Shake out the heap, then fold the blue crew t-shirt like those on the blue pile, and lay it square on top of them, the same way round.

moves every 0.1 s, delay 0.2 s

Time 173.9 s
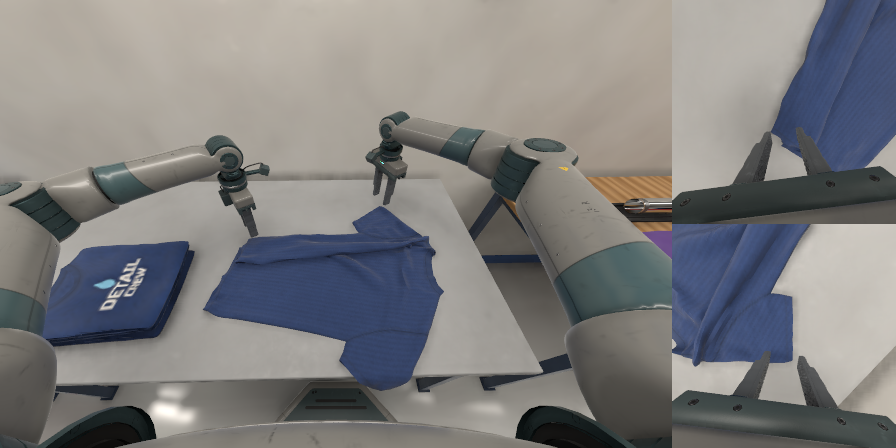C549 R542641407500600500449500586050e590561337 L431640368497600496562499422045e370568313 E500548

R501508500500496500500 L500508499499474501500
R501509500500496500500 L500508499499474502500
R501509500500496500500 L500509500499475502500
R501509500500496500500 L500509500499475501500
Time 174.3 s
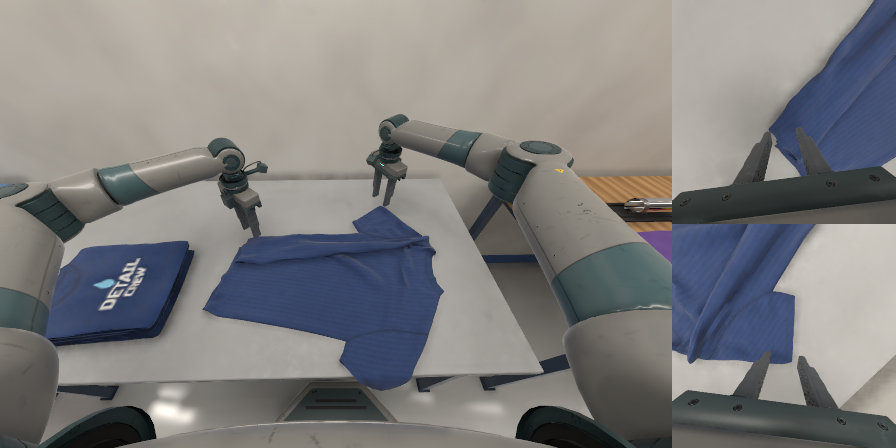C549 R542643407500600500445500584050e589562337 L431643368497600494582499443045e371569314 E500548

R501510499501496500500 L500510500500475501500
R501512500501496500500 L500512501502474500500
R501516500501496500500 L501515501504475500500
R501519500500496500500 L501519501505475499500
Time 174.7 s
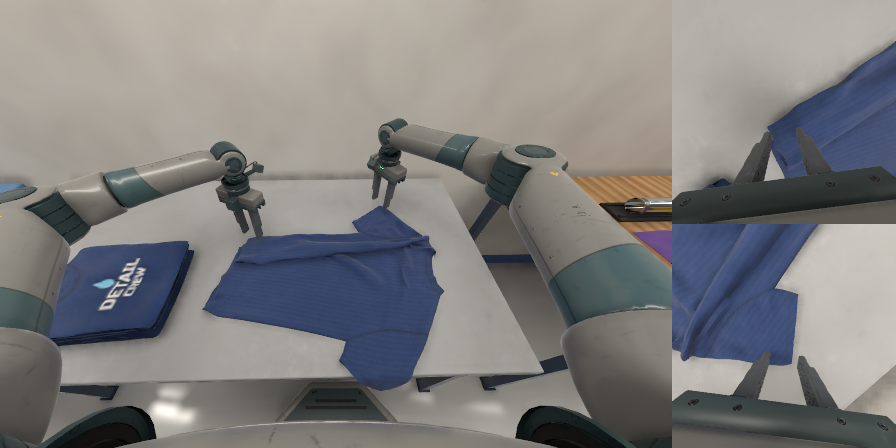C549 R542646407500600500441500581050e589564337 L431646369498600493595500468045e372571314 E500548

R501522500500497500500e489513501 L501520502506476499500
R501519500500497500500e490509501 L500518502505479499500
R501515500 L500514501504484500500e499507497
R501509499 L501508500503490500500
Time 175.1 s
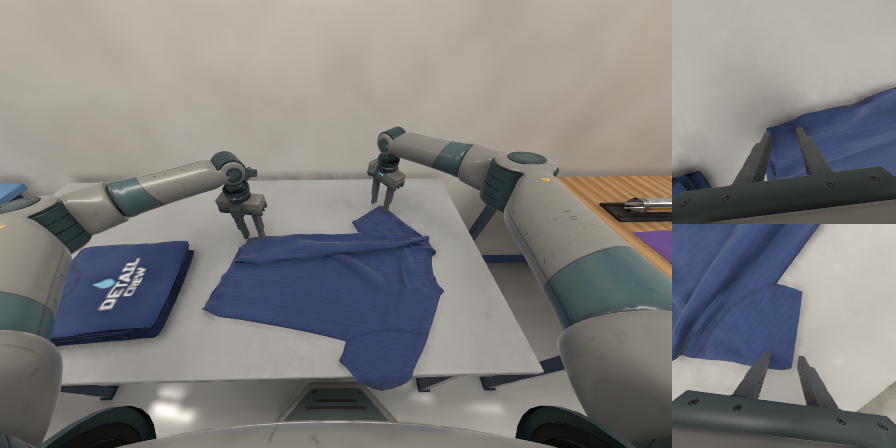C549 R542653408500600500438500579050e587568337 L431653370500600498600500495045e370575312 E500548

hold
hold
hold
L500499499
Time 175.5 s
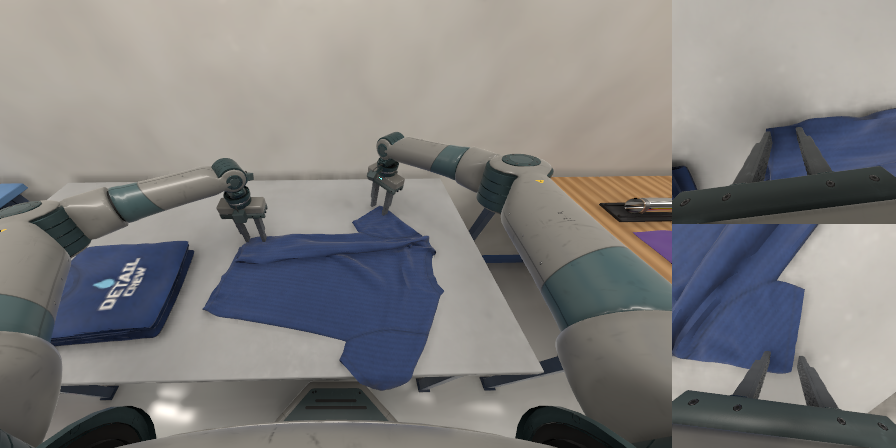C549 R542655408500600500438500578050e586569337 L431655370500600500600500504045e370576311 E500548

hold
hold
hold
R502499498
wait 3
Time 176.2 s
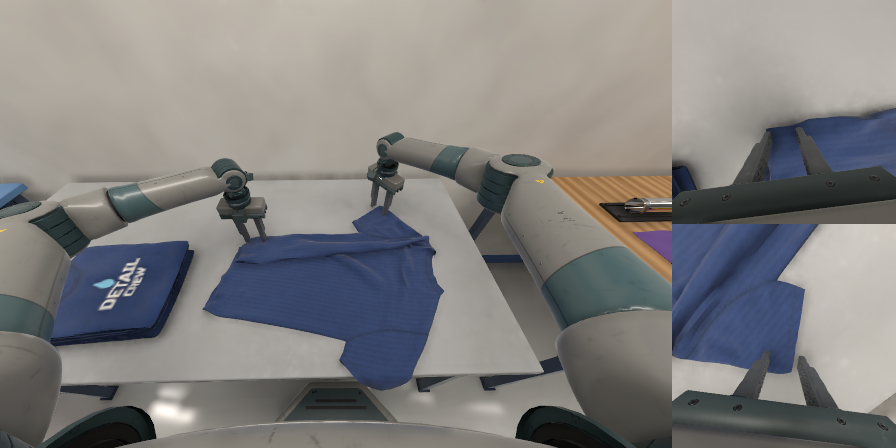C549 R543656408500600500438500578050e587569337 L431655370500600500600500504045e370576311 E500548

hold
L501500499
R500500499 L501501499
R500501499 L501502499
L501503499
R501501498 L500503499
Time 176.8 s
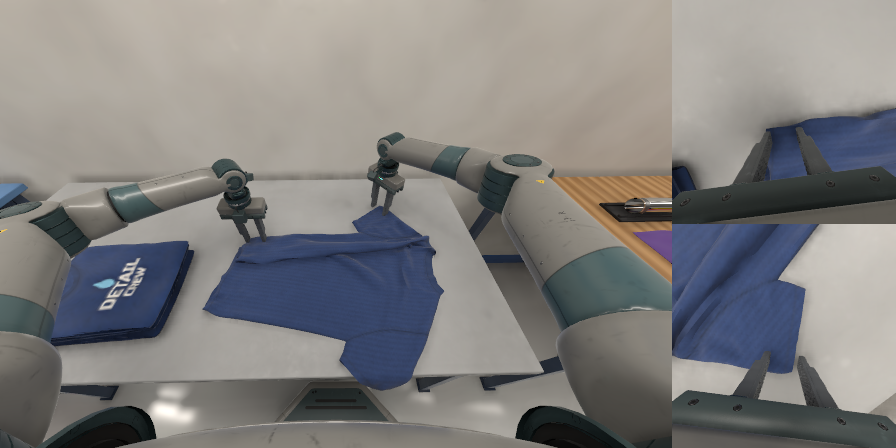C549 R543656408500600500438500578050e587569337 L431655370500600500600500504045e370576311 E500548

R501501498 L500503499
L500502499
R501501499 L501502499
R501501499
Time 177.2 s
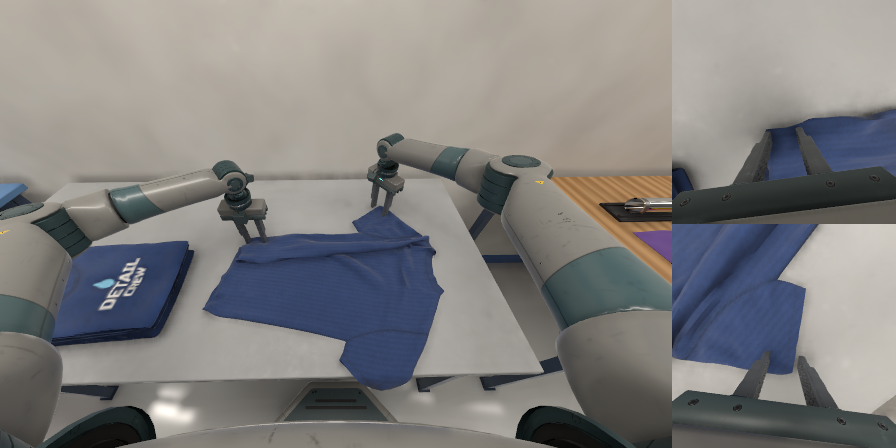C549 R543656408500600500438500578050e587569337 L431656370500600500600500504045e370577311 E500548

R500502499
R500502499
hold
hold
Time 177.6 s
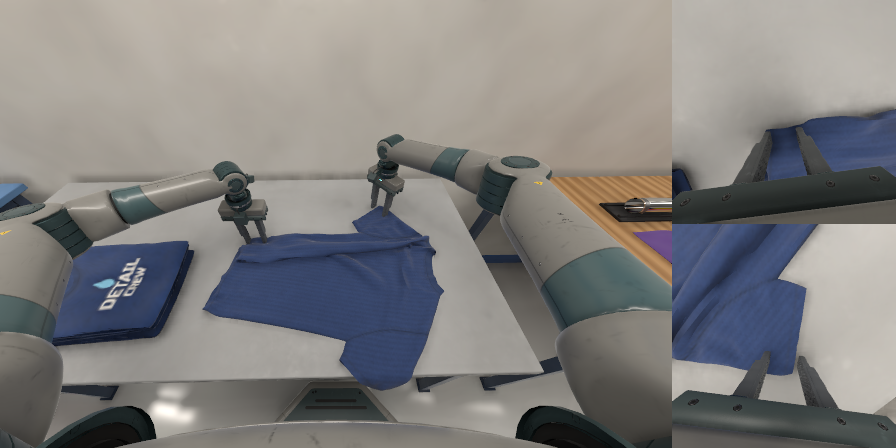C549 R543657408500600500438500578050e586570337 L431657370500600500600500504045e370577311 E500548

hold
R501499499500500500493 L500500499500500500493
hold
L500501499500500500493
R500500498500500501493
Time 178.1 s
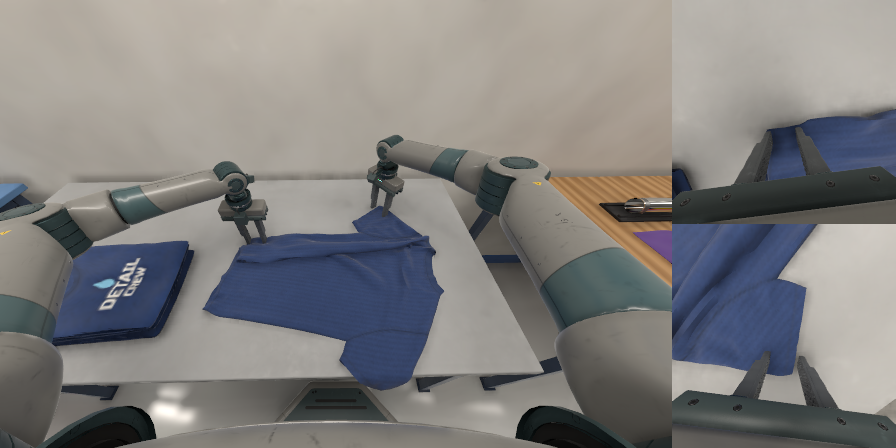C549 R543658408500600500438500578043e586570337 L431657370500600500600500504038e370577311 E500548

R500501498 L500501499500500500493
R500501498500500500493 L500502499
R501501499 L501502499500500500493
R501502499500500500493
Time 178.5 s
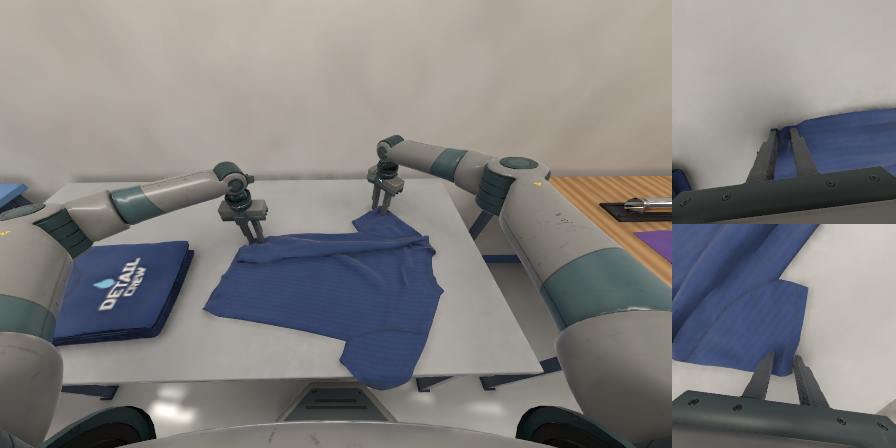C549 R543658408500600500438500578029e586570337 L431657370500600500600500503024e370577311 E500548

L501501500500500500493
R500502499500500500493
L500502499500500500496
R500502499501499500494 L500502499
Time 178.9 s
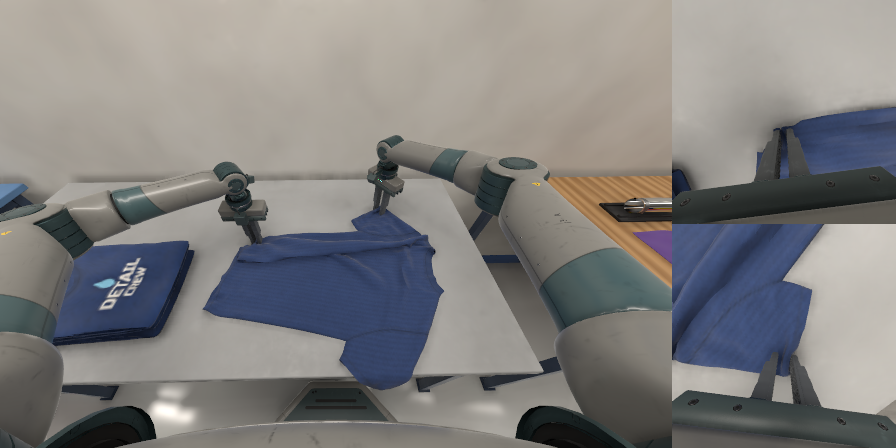C548 R543658408500600500438500578015e586570337 L431657370500600500600500503011e370578311 E500548

L500502499500500500497
R500502499501500500497
R500502499500500500500
R501502499500500500497
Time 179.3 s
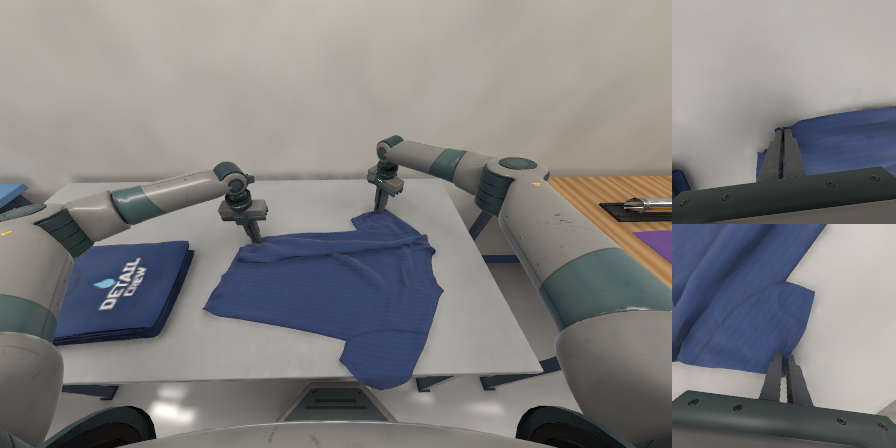C548 R542658408500600501437500578005e586570337 L431657370500600500600500503004e370578311 E500548

hold
L500502499500500500504
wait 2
R501502499500500500504
hold
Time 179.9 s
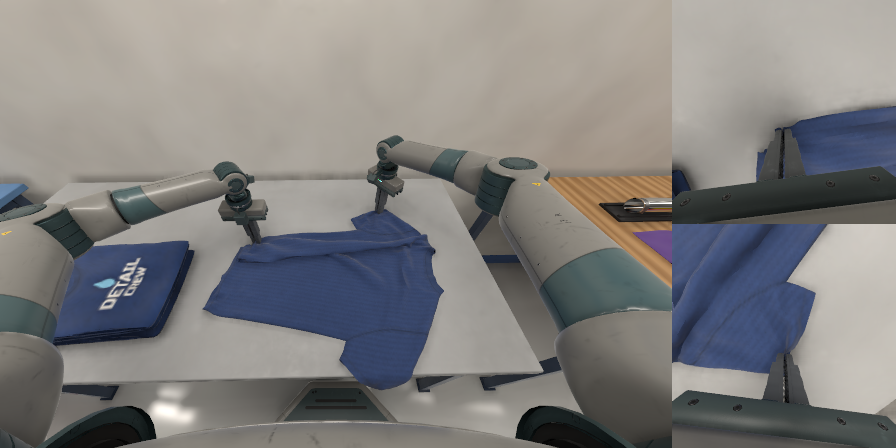C548 R543658408500600500437500578004e586570337 L431657370500600500600500503004e370578311 E500548

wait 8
R501499501502501500500 L500498503501500501500
R501494504503501500500 L500494509502500501500
R501489509506502501500 L500489517504500501500
R501485514508503501500 L501485523506500501500
R500487517511504501500 L501486528507500500500
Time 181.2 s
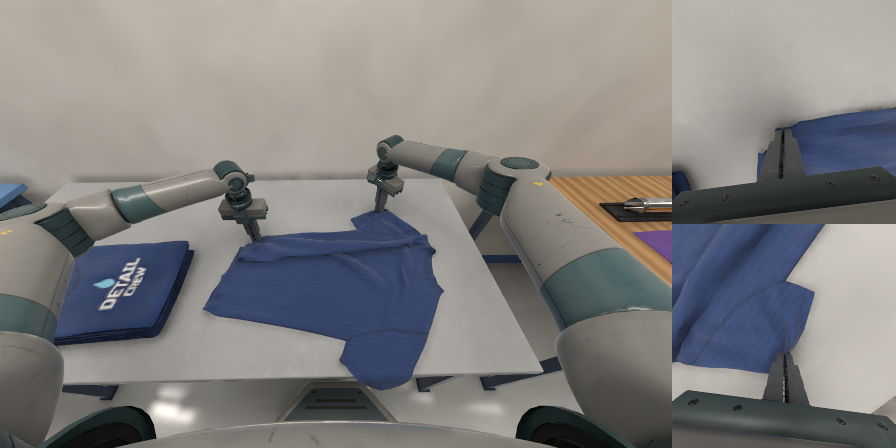C549 R543657409500600503438498579004e587570336 L431656372500600501600500503004e371577312 E500548

R501491520512504501500 L501491531508500500500
R501496522513504501500 L501496534508501500500
R502498524514503501500 L502498535509501500500
R502499524514503501500 L502499535509501501500
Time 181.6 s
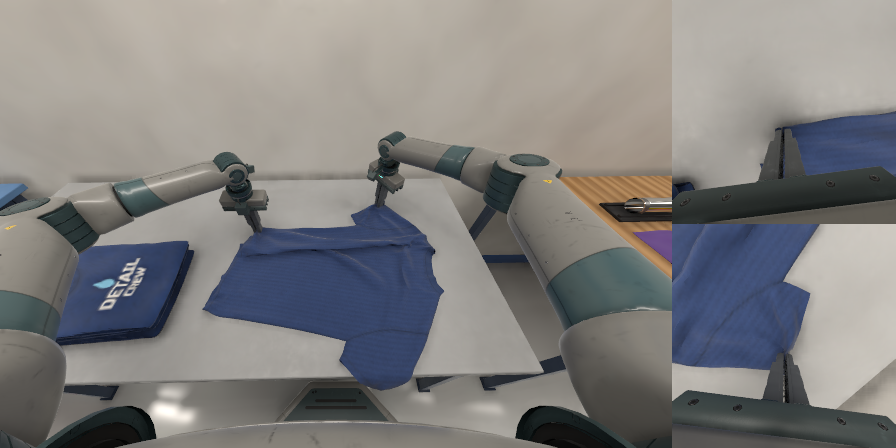C549 R543654416500599515442488580004e590568336 L431653382500600509600500503004e373576314 E500548

R503499524513503502500 L501499535508501501500
R504498524513504502500 L502499534508501501500e515501511
R504498524513504502500 L502498534508501500500e515501511
R504499525513503501500 L502498534508501500500e515500511
